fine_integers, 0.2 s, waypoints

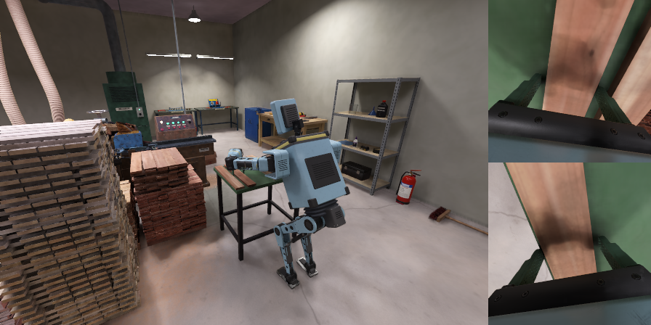R 616 -275 12, 0 -1 -100, 1 100 -1, 96. L 612 246 12, 0 0 -100, 2 100 0, 95. Base. Camera -937 1019 786, 82 -44 -36, -48 -88 -1
61641,-27461,1240,-206,-31374,101,9571,61173,24618,1234,-351,-31370,56,9464,0,0,0

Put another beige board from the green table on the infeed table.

61645,-27458,1143,-206,-31374,101,5574,61190,24638,1249,-344,-31382,55,5464,4,2,0
